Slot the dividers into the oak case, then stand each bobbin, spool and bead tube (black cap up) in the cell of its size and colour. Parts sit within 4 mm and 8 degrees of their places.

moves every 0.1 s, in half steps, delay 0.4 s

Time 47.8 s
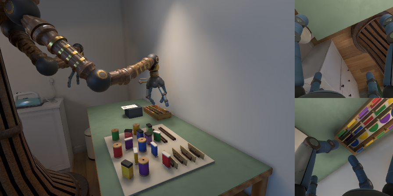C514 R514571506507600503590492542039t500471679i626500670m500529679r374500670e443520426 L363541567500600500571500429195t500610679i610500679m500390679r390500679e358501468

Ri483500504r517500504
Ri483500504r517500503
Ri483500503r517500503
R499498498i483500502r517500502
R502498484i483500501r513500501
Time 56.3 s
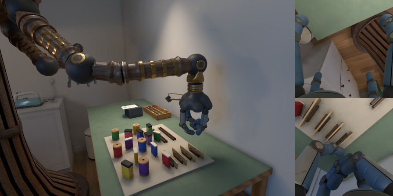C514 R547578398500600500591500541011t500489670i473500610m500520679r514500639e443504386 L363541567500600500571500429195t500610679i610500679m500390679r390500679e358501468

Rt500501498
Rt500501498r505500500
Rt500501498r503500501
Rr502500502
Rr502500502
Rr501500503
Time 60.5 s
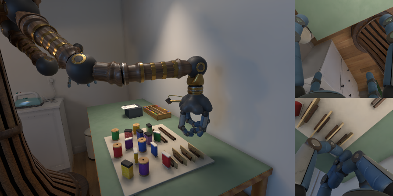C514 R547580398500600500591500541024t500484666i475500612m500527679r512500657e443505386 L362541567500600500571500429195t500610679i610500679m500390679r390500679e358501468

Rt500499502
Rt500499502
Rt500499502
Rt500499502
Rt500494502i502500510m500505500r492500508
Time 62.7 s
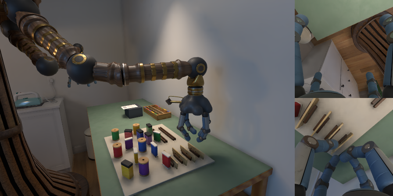C514 R547581398500600500591500541044t500468679i503500658m500532679r470500680e443505387 L363541567500600500571500429195t500610679i610500679m500390679r390500679e358501468

Ri514500507r488500501
Ri514500506r489500500
Rt500509502i513500505m500493501r493500498
Ri513500503r487500500
Rt500511500i512500502m500493500r486500500
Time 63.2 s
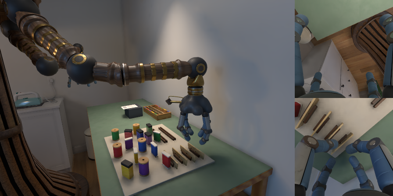C514 R547581398500600500591500541044t500468679i521500671m500532679r453500682e443505387 L363541567500600500571500429195t500610679i610500679m500390679r390500679e358501468

Rt500509498i511500501m500493500r484500501
Ri511500501m500493500r486500499
Rt500503499i512500501m500492499r487500499
Ri512500501r488500498
Ri512500500r488500498
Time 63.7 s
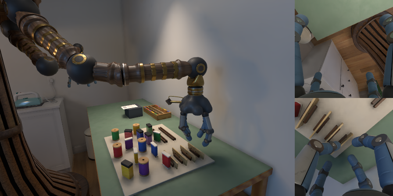C514 R547581398500600500591500541030t500477681i541500678m500526680r436500682e443505387 L362541567500600500571500429195t500610679i610500679m500390679r390500679e358501468

Ri511500500m500499500r490500497
Ri511500499r493500498
Ri509500499
hold
Ri503500500
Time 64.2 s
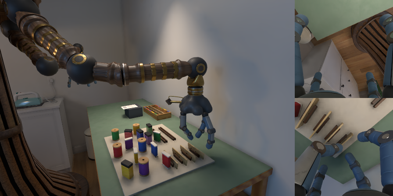C514 R547581398500600500591500541015t500483679i558500680m500518679r417500681e443505387 L363541567500600500571500429195t500610679i610500679m500390679r390500679e358501468

R496500500
R496512500
R497524499
R497532499
R497534502
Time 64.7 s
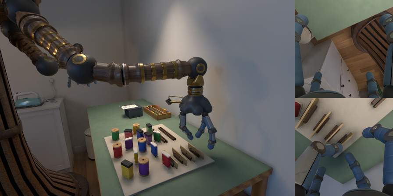C514 R547581398500600500591500541015t500483679i570500679m500518679r411500679e443505387 L363541567500600500571500429195t500610679i610500679m500390679r390500679e358501468

R496532500
R497528499
R496522500
R496516500
R496506500
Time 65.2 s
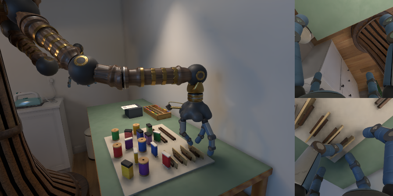C514 R547588398500600500591500541015t500483679i570500679m500518679r411500679e443506389 L363541567500600500571500429195t500610679i610500679m500390679r390500679e358501468

hold
hold
hold
R498498501t500504500m500497500
Rt500505499m500496499
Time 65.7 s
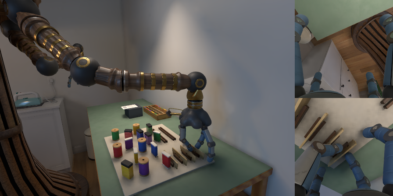C514 R547594398500600500591500541015t500483679i570500679m500518679r411500679e443507391 L363541567500600500571500429195t500610679i610500679m500390679r390500679e358501468

Rm500496498
Rt500505499m500495498
Rt500505499m500495498
Rt500505498
Rt500506497m500495498
Rt500506497m500495497
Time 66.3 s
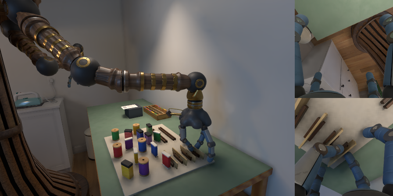C514 R547595398500600500591500541007t500487678i570500679m500514678r411500679e444507391 L363541567500600500571500429195t500610679i610500679m500390679r390500679e358501468

Rm499494497
Rt500505498
hold
hold
hold
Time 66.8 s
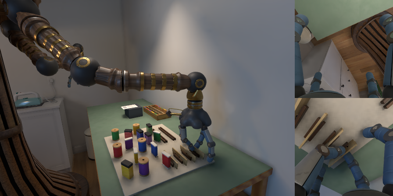C514 R547595398500600500591500541000t500492677i570500679m500511677r411500679e444507391 L362541567500600500571500429195t500610679i610500679m500390679r390500679e358501468

hold
R496486500m500492496
R496474500m500491495
R497464499m500490494
R497456499
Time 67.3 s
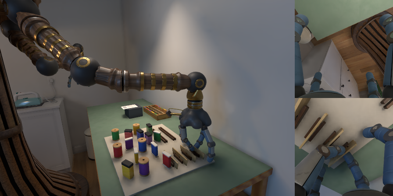C514 R547595398500600500591500541000t500491678i570500679m500511677r411500679e444507391 L362541567500600500571500429195t500610679i610500679m500390679r390500679e358501468

R497448499e505482485
R497444499
R497440499
R495440503
R491440520500496500500
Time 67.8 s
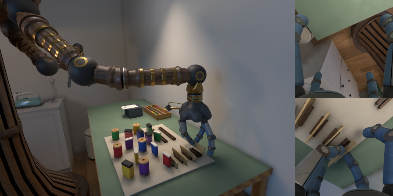C514 R547586398500600500591500541000t500491678i570500679m500510677r411500679e443507389 L362541567500600500571500429195t500610679i610500679m500390679r390500679e358501468

R487442539500488500500
R478458566500478500500
R472476589500472500500e501508513
R468492602499470503500e503510519
R468496602501470502500e506510525
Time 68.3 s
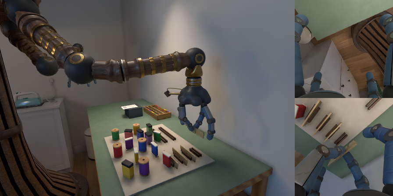C514 R546569402501600500590499544000t500491678i570500679m500510677r411500679e442504385 L362540567500600500571500429195t500610679i610500679m500390679r390500679e358501468

R468498602501470502500
R469498599500470500500
R467500600501468502500
R469498599501468502500
R470496600500470500500e518500531
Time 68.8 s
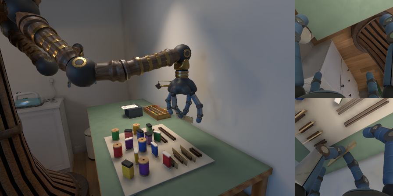C514 R539566426501600500576500565000t500491678i570500679m500510677r411500679e441507388 L363540567500600500571500429195t500610679i610500679m500390679r390500679e358501468

R470498600500470500500e518498531
R469496599503470501500e519498537
R469496599503470501500e519498540
R469498599500470500500e521496544
R469498599500470500500e523494547
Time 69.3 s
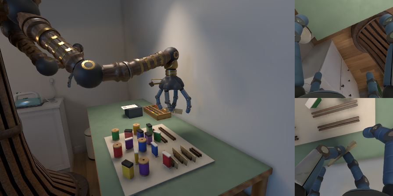C514 R531566454501600499553501585000t500491678i570500679m500510677r411500679e444510396 L363541567500600500571500429195t500610679i610500679m500390679r390500679e358501468

R470496600503468501500e523492550
R469498599503468501500e522490552
R469498599500470500500e523488554
R469498599500470500500e524486559
R470496600502470499500e523486561
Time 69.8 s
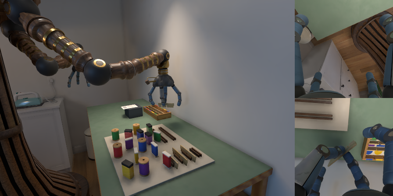C514 R523566481500600499527500596000t500491678i570500679m500510677r411500679e449509407 L363541567500600500571500429195t500610679i610500679m500390679r390500679e358501468

R469496599502470499500e520484564
R467498600502470499500e519482566
R469496599502470499500
R469498599500470500500
R469502599500470500500
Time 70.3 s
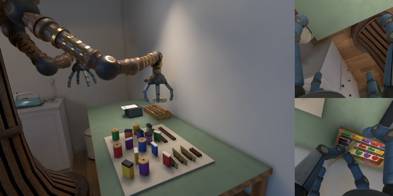C514 R514566512500600499494501600000t500491678i570500679m500510677r411500679e456505426 L363541567500600500571500429195t500610679i610500679m500390679r390500679e358501468

R469514596502470499500
R472530585502474499500
R480550553502484499500
R491562523502492499500
R497556502e489512512
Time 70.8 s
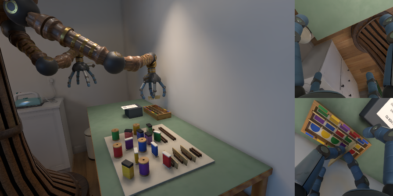C514 R507567537500600499468501595000t500491678i570500679m500510677r411500679e459501442 L363541567500600500571500429195t500610679i610500679m500390679r390500679e358501468

R498540497e494508506
R499520498
hold
hold
hold
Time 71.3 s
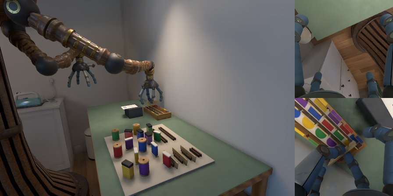C514 R503582547500600500458500591000t500491678i570500679m500510677r411500679e456502454 L363540567500600500571500429195t500610679i610500679m500390679r390500679e358501467

R497504499497500499500
R497510499493500500500
R496514500489500502500
R494516502488498500500
R496516500
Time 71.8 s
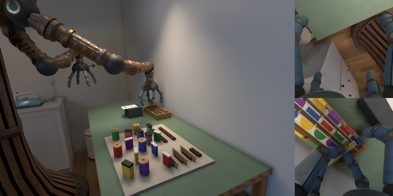C514 R503584547500600499458501591000t500491678i570500679m500510677r411500679e456503455 L362540567500600500571500429195t500610679i610500679m500390679r390500679e358501468

R497516499497500499500
R496514498
R496512500
R498506501
R501502502
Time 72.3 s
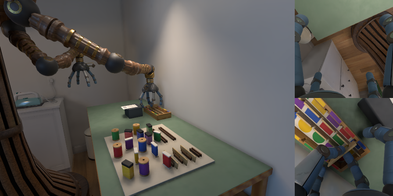C514 R503588547500600492457507590000t500491678i570500679m500510677r411500679e455501461 L362541567500600500571500429195t500610679i610500679m500390679r390500679e358501468

R499504498501500494500
R493506497505500490500
R493504497
hold
R496500500m499492496
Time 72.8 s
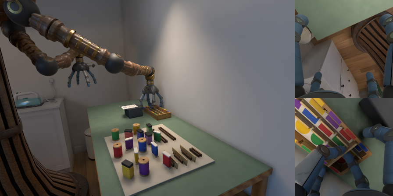C514 R503591547500600492457507590000t500491678i570500679m501510677r411500679e454502462 L362540567500600500571500429195t500610679i610500679m500390679r390500679e358501467

Ri502499500m499491495
Rt500494500i496499500m500504500r505500500
R497498499501500497500i493500500
Rt500494500i490500499
Rt500493500i496501500m500505500
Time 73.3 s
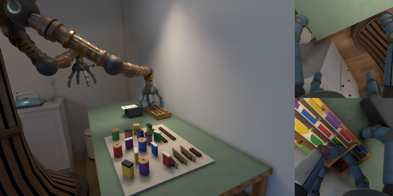C514 R503592547503600494458507590000t500491678i569500679m500510677r411500679e454504459 L363541567500600500571500429195t500610679i610500679m500390679r390500679e358501468

Rt500496500i501501500m500505501
Rt500499501m500504502
Ri503500500m500502502
hold
hold
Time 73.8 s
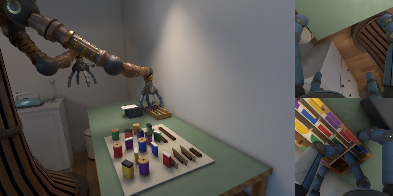C514 R503592547504600494458507590012t500483678i561500679m500515676r415500679e454504459 L362540567500600500571500429195t500610679i610500679m500390679r390500679e358501467

hold
R497482499
R497464499
R497450499
R496442500e517478496
R497438499
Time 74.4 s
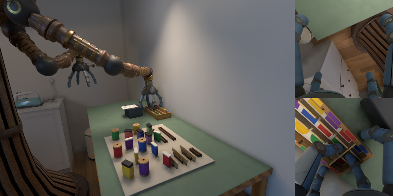C514 R503592547504600494458507590015t500483679i564500679m500518678r415500679e454504459 L362541567500600500571500429195t500610679i610500679m500390679r390500679e358501468

R500440493500502500500
R503444467500510500500
R512448437500518500500
R517466413501524502500
R519486400503530501500e495516422
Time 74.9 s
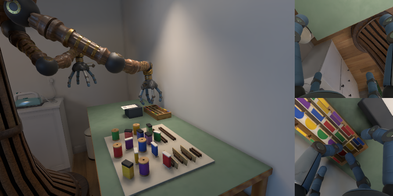C514 R503579547505600494458507590015t500483679i565500679m500518678r415500679e457501456 L362541567500600500571500429195t500610679i610500679m500390679r390500679e358501468

R520498394502532499500
R521498396500532500500
R519498397501530502500
R521498396502530499500
R518500395500532500500
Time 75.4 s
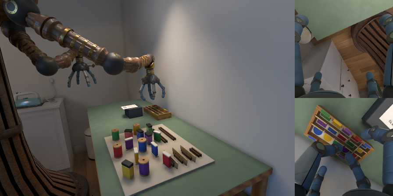C514 R507569529504600495475506597015t500483679i565500679m500518678r415500679e458503439 L363540567500600500571500429195t500610679i610500679m500390679r390500679e358501468

R521498396500532500500e480512439
R519498397500530500500e478508440
R521496396500530500500e474510445
R519496397502532499500e475510450
R519498397500532500500
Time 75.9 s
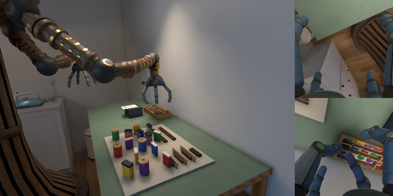C514 R514569497503600496508504600015t500483679i565500679m500518678r415500679e450510414 L362540567500600500571500429195t500610679i610500679m500390679r390500679e358501468

R521498396500530500500
R521498396500530500500
R521498396500530500500
R521498396502532499500e482498461
R519498397502532499500e483494463
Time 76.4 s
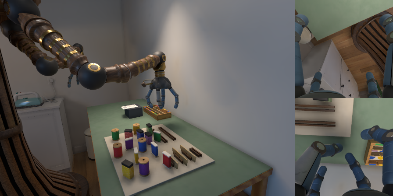C514 R521569468502600497537502593015t500483679i565500679m500518678r415500679e442514399 L362540567500600500571500429195t500610679i610500679m500390679r390500679e358501468

R521496396500530500500
R519496397500530500500
R519498397500532500500
R519498397500532500500
R520498394500530500500e499482472
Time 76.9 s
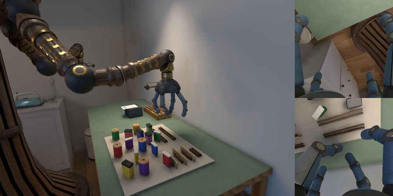C514 R527569442502600498561500579015t500483679i565500679m500518678r415500679e437514390 L363540567500600500571500429195t500610679i610500679m500390679r390500679e358501468

R521500396500530500500e502480473
R520504399500530500500e503480479
R515524419500524500500
R509542440499518498500
R504546469499510498500
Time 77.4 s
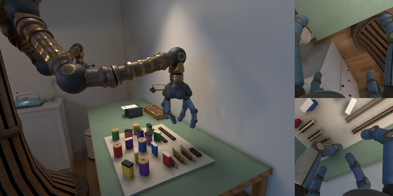C514 R534570411500600499583500556015t500483679i565500679m500518678r415500679e434511381 L363541567500600500571500429195t500610679i610500679m500390679r390500679e358501468

R499536491
R497520502
hold
hold
hold
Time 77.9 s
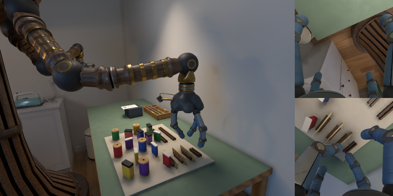C514 R538578394499600500591501540015t500483679i565500679m500518678r415500679e434510380 L363540567500600500571500429195t500610679i610500679m500390679r390500679e358501468

Ri515500500r513500500
Ri516500500r516500500
Ri516500500r516500500
Ri510500500r511500500
hold
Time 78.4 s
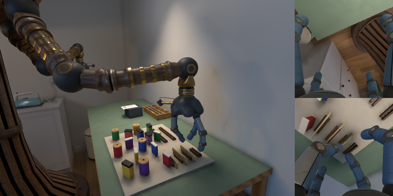C514 R537581394500600500591500541015t500483679i565500679m500518678r415500679e434511381 L362540567500600500571500429195t500610679i610500679m500390679r390500679e358501468

hold
hold
hold
hold
R502498489
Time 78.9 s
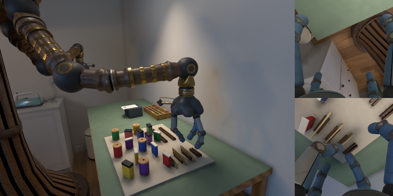C514 R537581394500600500591500541015t500483679i584500679m500518678r435500679e433511381 L362541567500600500571500429195t500610679i610500679m500390679r390500679e358501468

R508500478
R510506475
R508512478
R503516486
R497522495
R496524500
R496524500
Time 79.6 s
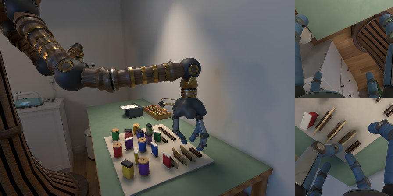C514 R540582390500600500591501541015t500483679i584500679m500518678r435500679e436509381 L362540567500600500571500429195t500610679i610500679m500390679r390500679e358501468

R497524499
R498524501
R497522502
R496520500
Re506496501
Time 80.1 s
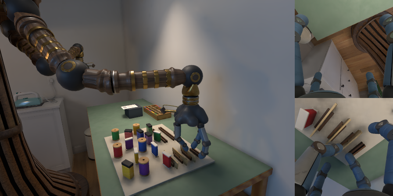C514 R540588389500600500591500541015t500483679i584500679m500518678r435500679e436510383 L362541567500600500571500429195t500610679i610500679m500390679r390500679e358501468

R497500499
R497496499
hold
hold
hold
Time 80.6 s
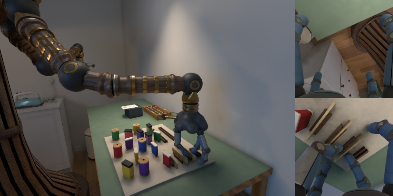C514 R540595389500600500591500541015t500483679i584500679m500518678r435500679e436511384 L363541567500600500571500429195t500610679i610500679m500390679r390500679e358501468

Rt500509498m500495499
hold
Rt500510497m500494499
Rt500510496m500494498
Rt500512494m500493497
Rt500512494m500492496
Rt500514492
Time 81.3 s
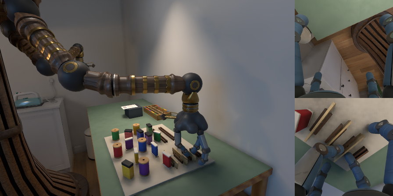C514 R540594389500600500591500541004t500491677i584500679m500514678r435500679e436510384 L363541567500600500571500429195t500610679i610500679m500390679r390500679e358501468

Rt500517489
Rt500513492
Rt500511493
Rt500508495
hold
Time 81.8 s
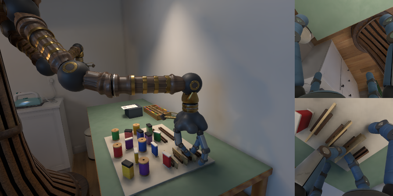C514 R540594388500600500591501541000t500495677i584500679m500513678r435500679e436511384 L362540567500600500571500429195t500610679i610500679m500390679r390500679e358501468

R499494503
R498486501
R500476500
R500462500t500500499
R498452501t500498500
R496444500t500496501
R497440499
R497440499t500502498e507480486
